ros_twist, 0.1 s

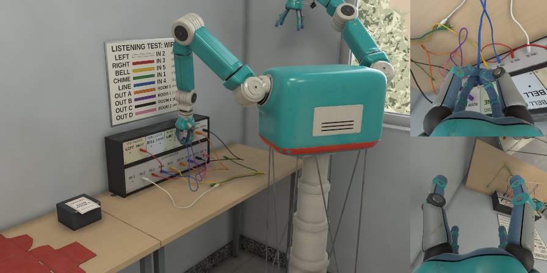R 480 -90 1447, 14 10 -98, -17 98 7, 126, tips 0 -73 123, 72 0 123, 0 72 123, -72 0 123. L 278 469 971, 19 1 -98, -77 62 -15, 5, tips 0 5 121, 8 0 121, 0 -13 123, -11 0 123. Base. Camera -1316 776 1485, 93 -23 -29, -24 -97 -1

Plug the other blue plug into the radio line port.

right_twist: {linear: {x: 0.000, y: 0.000, z: 0.000}, angular: {x: 0.00, y: 0.00, z: 0.00}}
right_gripper: {position: 0.126}
right_thumb: {thumb_x: 0.000, thumb_y: 0.000, thumb_z: 0.000}
right_index: {index_x: 0.000, index_y: 0.000, index_z: 0.000}
right_middle: {middle_x: 0.000, middle_y: 0.000, middle_z: 0.000}
right_ring: {ring_x: 0.000, ring_y: 0.000, ring_z: 0.000}
left_twist: {linear: {x: 0.124, y: -0.003, z: -0.008}, angular: {x: -0.04, y: 0.02, z: 1.57}}
left_gripper: {position: 0.000}
left_thumb: {thumb_x: 0.000, thumb_y: 0.000, thumb_z: 0.000}
left_index: {index_x: 0.000, index_y: 0.000, index_z: 0.000}
left_middle: {middle_x: 0.000, middle_y: 0.000, middle_z: 0.000}
left_ring: {ring_x: 0.000, ring_y: 0.000, ring_z: 0.000}
cmd_vel: {linear: {x: 0.000, y: 0.000}, angular: {z: 0.00}}
